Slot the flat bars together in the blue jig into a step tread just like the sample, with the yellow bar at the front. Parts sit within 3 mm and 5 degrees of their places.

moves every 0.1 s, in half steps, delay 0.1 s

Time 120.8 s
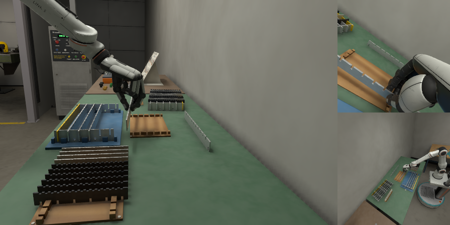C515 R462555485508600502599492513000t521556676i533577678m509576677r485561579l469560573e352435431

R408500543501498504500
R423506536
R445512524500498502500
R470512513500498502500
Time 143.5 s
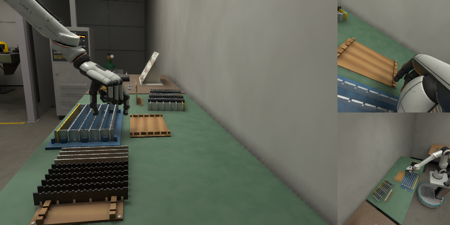C515 R447560480505600499599495491061t521510677i521623678m509562605r486557594l470556585e345433429

R506500432498522500500t500509500i500489500
R506500430498524500500t500509500i500488500
R506500430500524500500t500509500i500488500
R506498430500524502500t500509500i500487500
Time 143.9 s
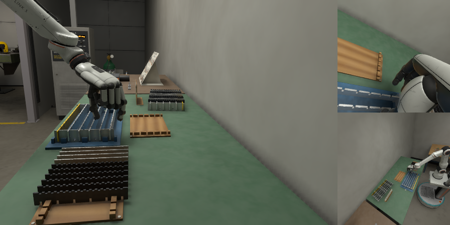C515 R448560466504600499597496474042t521522677i521609678m509562605r486557594l470556585e344432426

R504500430498524502500t500510500i500486500
R504500432498524500500t500511500i500486500
R506500432498524500500t500511500i501487500
R506498432498524500500t500511500i501492500
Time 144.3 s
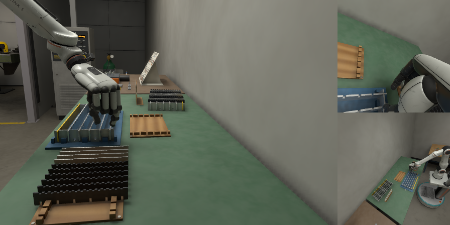C515 R449560451503600499590497457021t521534677i522592679m509562605r486557594l470556585e343432424

R506498432498522500500t500512499i500496499
R506500430498522500500t500502499i500495499
R506500430500524500500t500506498i501491497m500500497r500501497l500500497
R506500432500524500500t500503500i500501500m500499500r499500500l501500500
